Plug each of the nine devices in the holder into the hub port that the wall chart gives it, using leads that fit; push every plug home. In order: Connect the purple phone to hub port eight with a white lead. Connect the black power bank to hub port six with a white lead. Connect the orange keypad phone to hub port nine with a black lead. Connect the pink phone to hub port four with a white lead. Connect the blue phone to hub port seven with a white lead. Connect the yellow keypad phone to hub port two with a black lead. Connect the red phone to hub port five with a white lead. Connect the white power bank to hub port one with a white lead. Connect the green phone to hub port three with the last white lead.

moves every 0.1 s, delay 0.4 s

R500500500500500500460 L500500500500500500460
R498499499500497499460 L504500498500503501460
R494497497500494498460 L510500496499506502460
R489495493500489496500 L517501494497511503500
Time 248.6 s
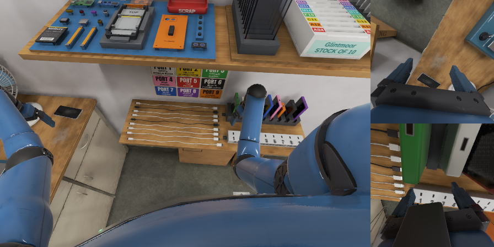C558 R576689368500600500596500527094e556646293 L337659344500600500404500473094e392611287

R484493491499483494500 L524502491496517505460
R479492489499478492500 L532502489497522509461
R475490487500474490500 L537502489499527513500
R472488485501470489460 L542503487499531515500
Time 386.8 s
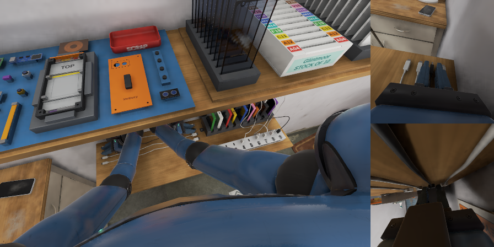C558 R512706366580556523472500596023e511634301 L390706333417550476472501596019e442641275

hold
hold
hold
hold
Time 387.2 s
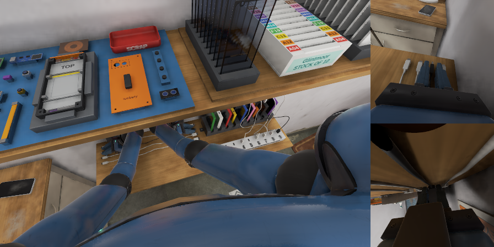C558 R511706367580555523472500596023e511633302 L390706333417550476472500596019e442641276

hold
hold
hold
R500496500 L501497499
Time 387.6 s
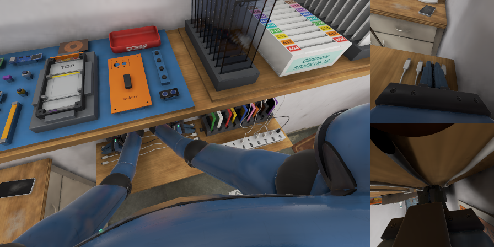C558 R511706367580555523472500596015e511633302 L390706333417550476472500596009e442641276

R501490498 L503491499
R504483494502501501500 L509482498503499498500
R507476490505502502500 L517475498506496497500
R514473484509504504500 L528470500510491495500
R520472480513507505500 L537468502515487492500
R523473477516508506500 L543468506521486489500
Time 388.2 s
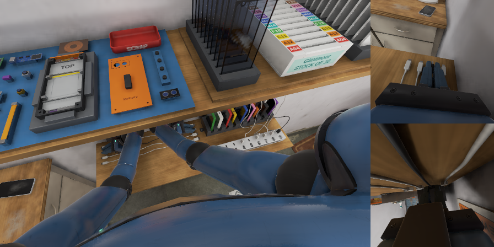C558 R512703365580556523473500596015e515638297 L392703332417551476472500596009e443643271

R525473476518509507500 L546468509526487488500
R526473477519509508500 L547469511530489487500
R526474478519508508500 L548470513533491486500
R528475478519509507500 L551471514533489484500
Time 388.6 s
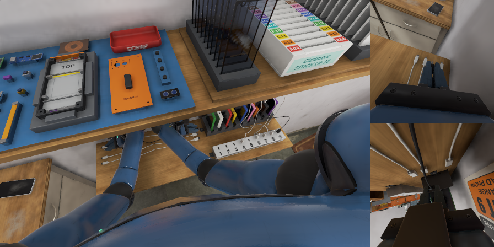C558 R518691359577558526480483597015e528647283 L405690333427564477458485590009e446645267

R530477479519510507500 L553473515530487482500
R532479482518510507500 L555476516526485481500
R534482486517509507500 L556478518522484480500
R535484489517509507500 L557481518517483480500
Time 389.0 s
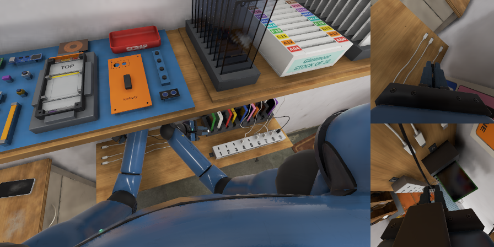C558 R529680348573560534496454589015e542651268 L427676338445583502439458567009e449647260

R536486490516508507500 L558484518513483481500
R537488492516507507500 L558487518510483484500
R538490494516507507500 L558489518507483486500
R538491496515507506500 L558491518505483489500
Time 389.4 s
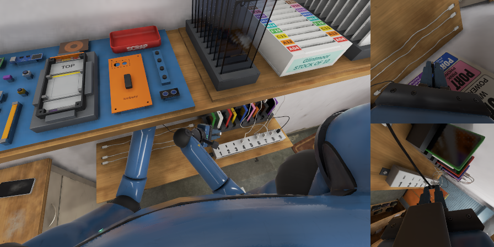C558 R544671341571558540515433573015e553652255 L451666345467591525415460534009e453647262

R538492497514507506500 L557493519505483491500
R538493498514507506500 L555494519509485491500
R536494498513506505500 L552493519513487491500
R530494498511505504500 L544493517513490492500
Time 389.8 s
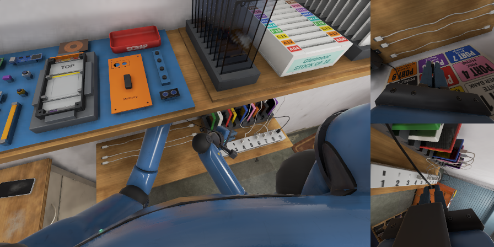C558 R560666338569556545531420552015e559649241 L477660353481593530403478505009e462641271

R523495498509504503500 L535495513511492493500
R515497499506503502500 L523496509508494495500
R509498500504502501500 L514498506505497497500
R505499500 L507499504503499499500
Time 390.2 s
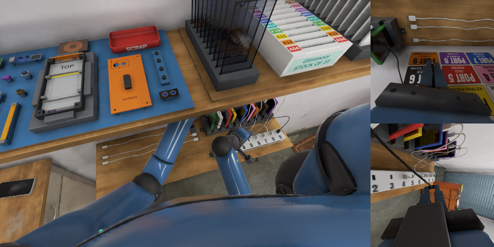C558 R577663336569552549542415531015e555646230 L500657361485591540402492481009e472636275

hold
hold
hold
B499498500
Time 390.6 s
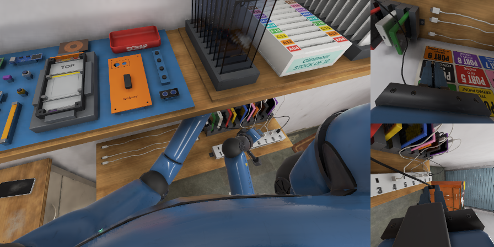C558 R583662336570550551546414522015e552646228 L510656364487587548404500473009e475635276

B498492500
R500500500500500501500 B497484500
B495477500
B493470500
B492464500
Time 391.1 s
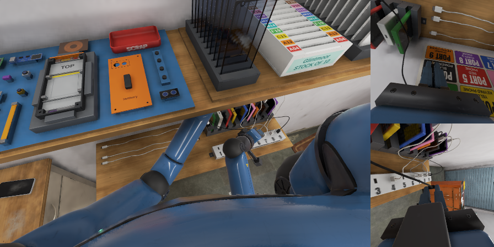C558 R584662336570550551545414522015e554646228 L510656365487587548404501473009e476635276

B491460500
B491458500
B491458500
B491460500
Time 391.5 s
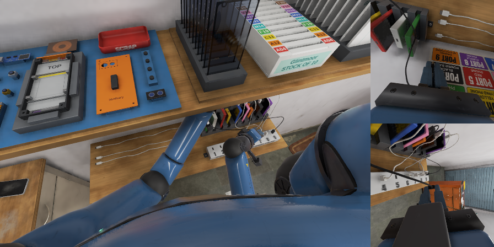C558 R584662336570550551546414522015e555646228 L510656365487587548404501473009e478635276

B492464500
B493469500
B494475500
B496482500
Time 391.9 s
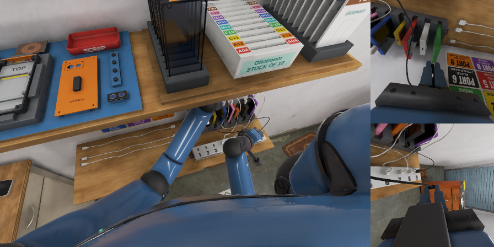C558 R583662336569551551546414522015e554646228 L510656365487587548404500473009e477635276

B498491500
hold
hold
hold
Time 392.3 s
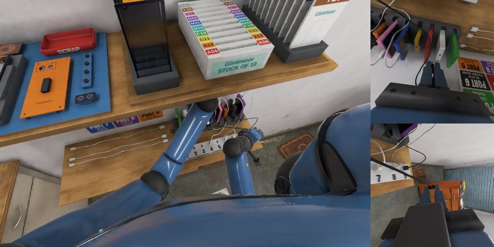C558 R583662336569551551547414522015e552646228 L510656365487587548404500473009e474635276

hold
hold
hold
hold
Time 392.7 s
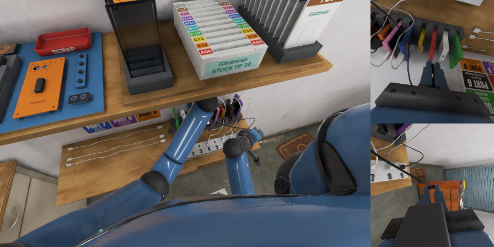C558 R583662336570551551546414522015e553646228 L510656365487587548404500473009e475635276

hold
hold
L502499503
L508498508
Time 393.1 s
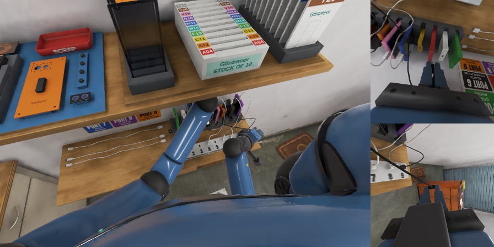C558 R583662336569551551546414522015e552646228 L510656365487587548404500473009e474635275

L517497515
L523498520
L520509518
L514521512
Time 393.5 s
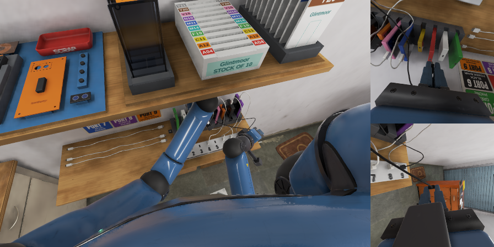C558 R583662336570550551546414522015e553646228 L511656366487587548404500473009e477633277

L507527506
L501528501
L499523499
L500515499
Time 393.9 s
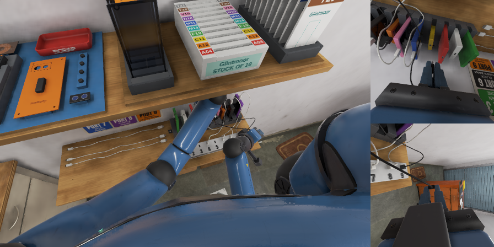C558 R583662336569551551546414522015e552646228 L519658373486587548404500473009e481627283

hold
L500502499
L500500500
hold
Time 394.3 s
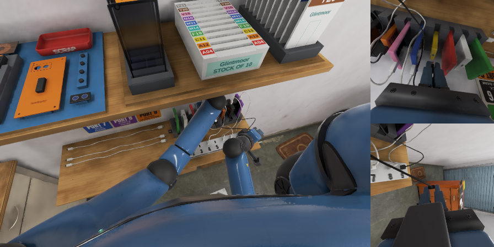C558 R583662336570551551546414522015e552646228 L520669374487587548404500473009e481628282

L500500500
L500502500
L501504500499500500500
L501506500
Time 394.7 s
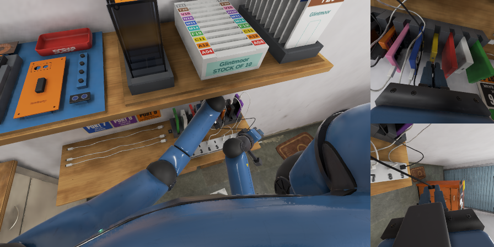C558 R583662336570551551546414522015e552646228 L520670374487587548404500473009e481628282

L500506501
L500506500
L500505500
L500506500
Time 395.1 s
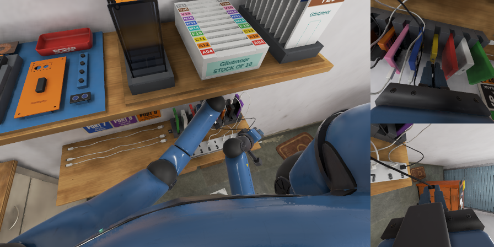C558 R583662336570551551546414522015e552646228 L521672374487587548404500473009e481627282

L500507499
L500509499
L500511499
L500512500
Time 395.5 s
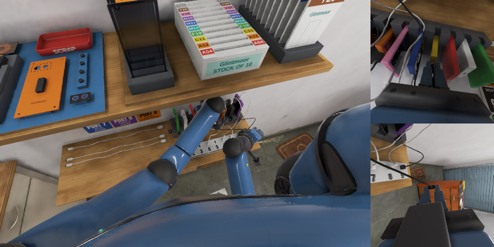C558 R583662336570551551546414522015e552646228 L521674375487587548404500473009e481627282

L500513500
hold
L500509499498500499500
hold
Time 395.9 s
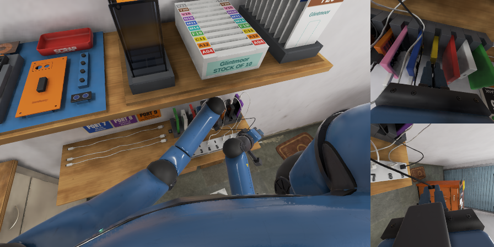C558 R583662336570550551546414522015e552646229 L521676375487586549404500473009e481627283

hold
L500505500
L500502499498500500511
L500501499498500500500
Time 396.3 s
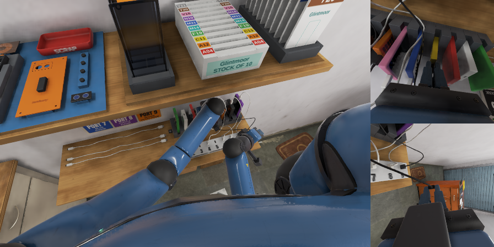C558 R583662336570550551546414522015e552646229 L521676375487586549404501473009e481628283

L500499499
hold
L500499500
hold
L500499500
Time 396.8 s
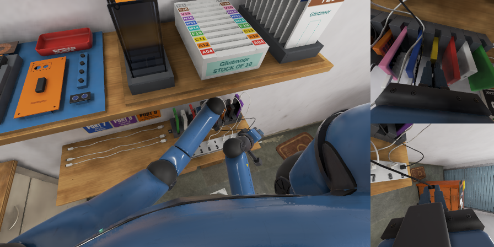C558 R583662336570551551546414522015e552646228 L521676374487587548404500473013e481627282

L501495498
L501490496
L502482492
L503475488
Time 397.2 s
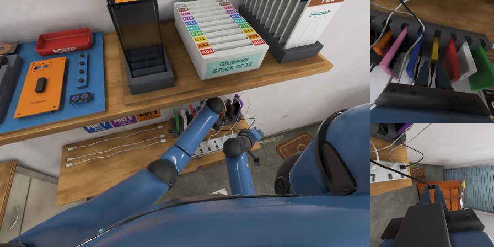C558 R583662336570551551546414522015e552646228 L521676375487587547404500473020e481627282

R499500499501501500500 L502468484499501501500
R498500500502502501500 L496465480497504503500
R494499501504507505500 L479472473492513508500
R489500501507512508500 L461483468487522514500
